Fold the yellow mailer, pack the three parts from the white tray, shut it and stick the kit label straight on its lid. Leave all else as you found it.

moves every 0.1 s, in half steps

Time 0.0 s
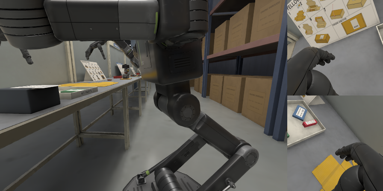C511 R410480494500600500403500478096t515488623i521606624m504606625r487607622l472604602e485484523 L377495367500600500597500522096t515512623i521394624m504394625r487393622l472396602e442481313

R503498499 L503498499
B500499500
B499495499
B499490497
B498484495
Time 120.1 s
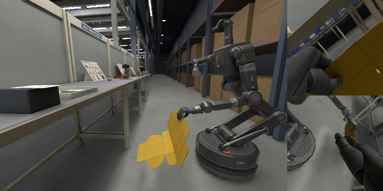C511 R660530641500600500472500404030t556604574i526644597m504653602r482645597l459624584e736460663 L567601496446584512582555482000t516460624i521448626m505450625r488452621l471452609e686554470

hold
L498496499
hold
hold
hold
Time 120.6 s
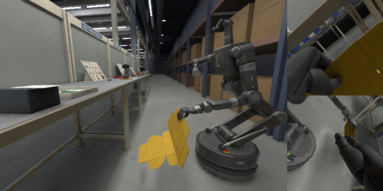C511 R660530641500600500472500404030t556604574i526644597m504653602r482645597l459624584e736459663 L568601496447584511582554482000t516460624i521448626m505450625r488452621l471452609e686554470

hold
hold
L496492499501502503500e501500504
L494456494501512503500e498494470
L492418491501522503500e490482423
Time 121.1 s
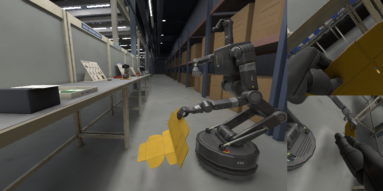C511 R660529641500600500472500404030t556604574i526644597m504653602r482645597l459624584e736459663 L567600496447584512582554482000t516460624i521448626m505450625r488452621l471452609e686554469

R499498497 L491396489501528504500e479468392
L491394490501530504500
L491394490501530503500
L491394490503530503500
L492394491503528503500
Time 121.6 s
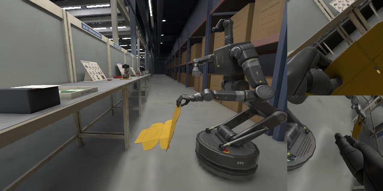C511 R660530641500600500472500404030t556604574i526644597m504653602r482645597l459624584e736459663 L566574494450583525574556462000t516460624i521448626m505450625r488452621l472452609e678542441

L494394492504524506500t500466482i497528485l502501499e455424409
L496394492504520506500
L500394494506516506500
L500392494506516508500
L501394496508514509500e479430451
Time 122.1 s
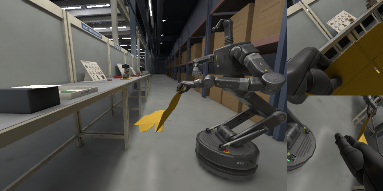C511 R660530641500600500472500404030t556604574i526644597m504653602r482645597l459624584e736459663 L565547492452579538563561452000t516460624i521448626m505450625r488452621l472452609e669523421

L499394496506514506500l500501500e479438461
L501396496506514506500e484450473
L499394496506516508500
R494496500 L499396497508514509500
R478486503 L497400503509506510500
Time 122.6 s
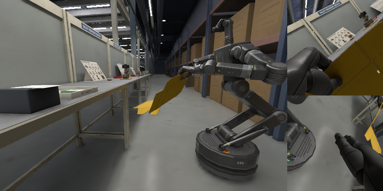C511 R659529641500600500472500404030t556604574i526644597m504653602r482645597l459624584e736459663 L566517491452573549551568447000t516460624i521448626m505450625r488452621l472452609e664511414

R462474506498502499500 L495402509513500513500
R453468508 L492406512513496513500
R453468508500504500500 L492408512515494513500
R451468507 L492406512515494513500e478466490
R453470508500504500500 L493408515515496513500e477474494
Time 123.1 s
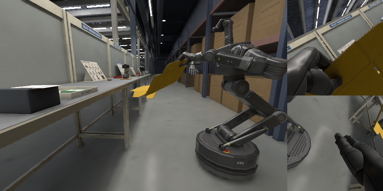C511 R649522643500600500470500405030t556604574i526644597m504653602r482645597l459624584e728461668 L564493494444562554545578456000t516460624i521448626m505450625r488452621l472452609e660504412

R449468506500504500500 L490412518512494515500e468498506
R448470504500504500500 L487426525511490512500e456530523
R444476496500506500500 L477456537508482509500e439580557
R442480491500508500500 L467480548506474508500e425612593
R437480485500510500500 L459494558506470508500e416620624
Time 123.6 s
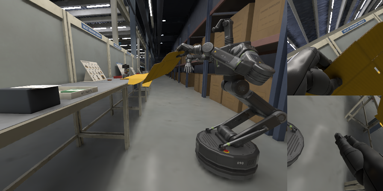C511 R635515642501600499465500406030t556604574i526644597m504653602r482645597l459624584e716465674 L559477502432553551542585467000t516460624i521448626m505450625r488452621l472452609e646515422

R431478485502510501500 L456498568505466510500e416608645
R428476482502510501500 L453498571503462509500e423590660
R425474483499512502500 L452496573503460509500
R426474482499512502500 L452496573504462508500
R426476482500512500500 L454498573504462508500
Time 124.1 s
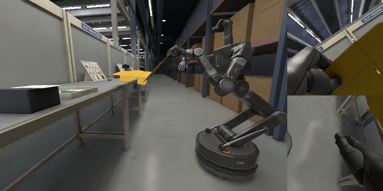C511 R616510639501600499456500410030t556604574i526644597m504653602r482645597l459624584e698472679 L546477520416547529544588485000t516460624i521448626m505450625r488452621l472452609e627536462

R441480482502510501500 L463498559504468508500e480516622
R468486489 L483498532500482506500
L496498505
hold
hold
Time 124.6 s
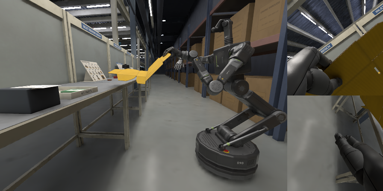C511 R609507636501600500452500412030t556604574i526644597m504653602r482645597l459624584e689475680 L541476527411543517543590492000t516460624i521448626m505450625r488452621l472452609e625538478

hold
hold
R503498499
R505498497 L504500495
hold
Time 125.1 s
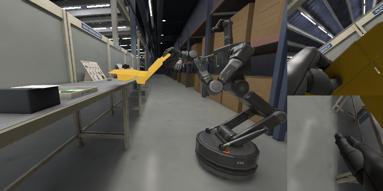C511 R609507637500600500452500412030t556604574i526644597m504653602r482645597l459624584e690475680 L541477527412544517543590492000t516460624i521448626m505450625r488452621l472452609e625538477

L503498497
hold
hold
hold
B504499500
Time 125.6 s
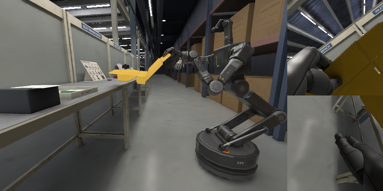C511 R609507637500600500452500412030t556604574i526644597m504653602r482645597l459624584e690475680 L541477527412544517543590492000t516460624i521448626m505450625r488452621l472452609e625538477

B512496500
B522492500
B532488500
B540486500
B548483500
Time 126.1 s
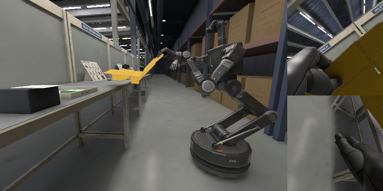C511 R595507644500600500452500412030t556604574i526644597m504653602r482645597l459624584e678475685 L527477534412544517543590492000t516460624i521448626m505450625r488452621l472452609e613538483

B555481499
Lt500466482i497529484m500506497r501503499 B560478499
B564477500
B566477500
B567476500
